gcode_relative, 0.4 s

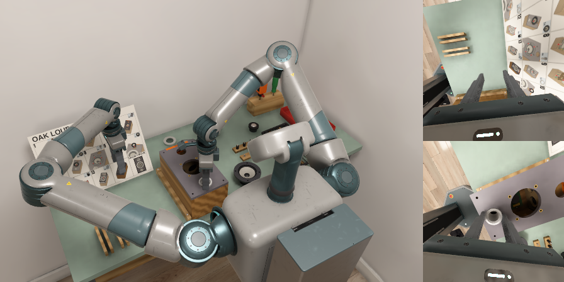R 405 37 954, 0 0 -100, 89 -46 0, 48. L 601 305 987, 0 0 -100, 100 5 0, 56. Base. Camera -396 460 1990, 64 -36 -68, -47 -88 2

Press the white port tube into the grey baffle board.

T1 G91 G1 X-0.1 Y0.0 Z0.5 A-0.2 B-0.1 C-0.1 S61.3
